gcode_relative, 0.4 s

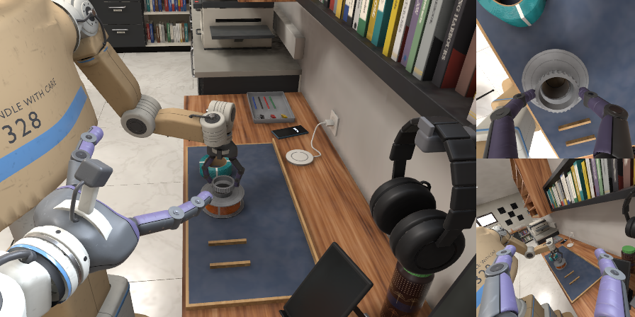R 378 -228 590, 16 98 -7, 90 -17 -39, 126, tips 0 -74 146, 0 74 147. L 347 404 112, 0 -1 -100, 100 -6 0, 67, tips 0 45 146, 0 -39 147. Base. Camera 532 -587 850, -12 83 -54, 99 15 1

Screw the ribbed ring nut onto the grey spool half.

T2 G91 G1 X-1.9 Y0.5 Z-11.3 A0.0 B0.0 C0.0 S53.0
